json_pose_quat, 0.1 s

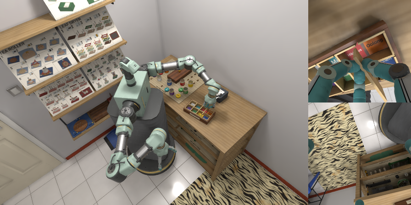R 298 -400 259, 0 0 -100, 0 100 0, 142, tips 0 -82 147, 71 41 147, -71 41 147. L 565 140 100, -11 4 -99, 86 -50 -12, 1, tips 0 12 146, 5 -4 145, -6 -4 145. Base. Camera 486 -814 1306, -24 60 -76, 97 21 -14
{"right": {"position": [0.298, -0.400, 0.259], "rotation": [0.001, 0.000, -1.000, -0.001], "gripper": 0.142, "thumb": [0.000, -0.082, 0.147], "index": [0.071, 0.041, 0.147], "middle": [-0.071, 0.041, 0.147]}, "left": {"position": [0.565, 0.140, 0.100], "rotation": [0.046, -0.866, -0.496, 0.037], "gripper": 0.001, "thumb": [0.000, 0.012, 0.146], "index": [0.005, -0.004, 0.145], "middle": [-0.006, -0.004, 0.145]}, "base": [0.000, 0.000, 0.000]}

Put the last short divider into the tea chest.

{"left": {"position": [0.565, 0.141, 0.100], "gripper": 0.002, "thumb": [0.000, -0.002, 0.138], "index": [-0.012, 0.006, 0.133], "middle": [0.010, 0.006, 0.134]}}
